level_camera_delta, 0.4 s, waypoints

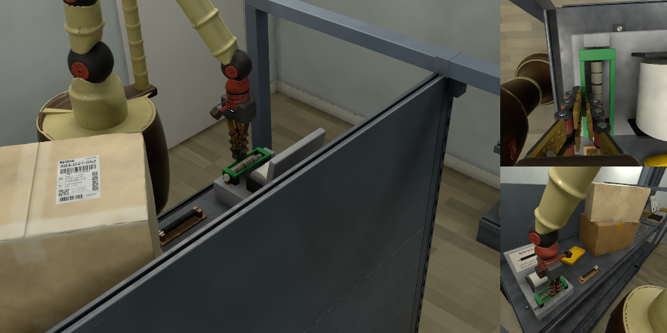R -77 1121 1595, -1 100 0, 71 1 -71, 5. Camera 1236, -3 59 80, 100 5 0

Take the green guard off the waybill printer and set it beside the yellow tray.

R497485497500500500495
